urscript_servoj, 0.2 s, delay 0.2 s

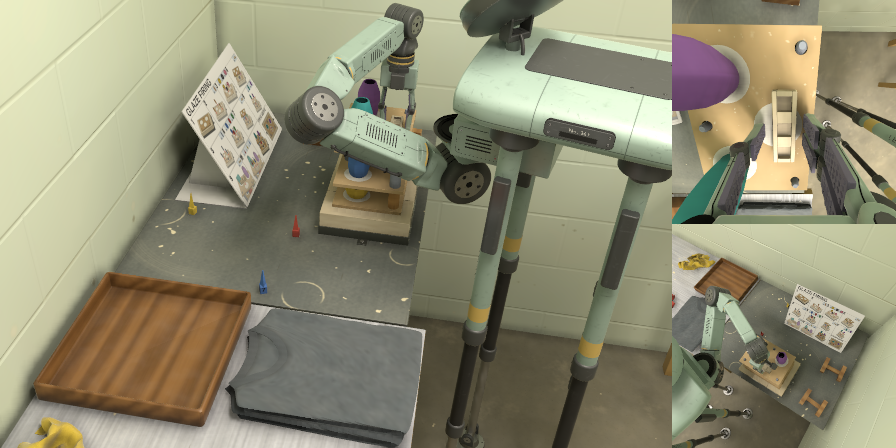R joints -42 113 51 132 46 100 -27, 434 -152 259, -1 1 -100, -97 -26 1, 48. Torso joints 619. Base. Camera -119 1433 1158, 33 -74 -59, -91 -42 3
servoj([-0.7290, 1.9762, 0.8909, 2.2983, 0.8001, 1.7463, -0.4738])
rq_move(154)
set_torso([0.619])
set_base([0.000, 0.000, 0.0000])

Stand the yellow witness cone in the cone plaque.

servoj([-0.7510, 2.1224, 0.7817, 2.0728, 0.6591, 1.8688, -0.5472])
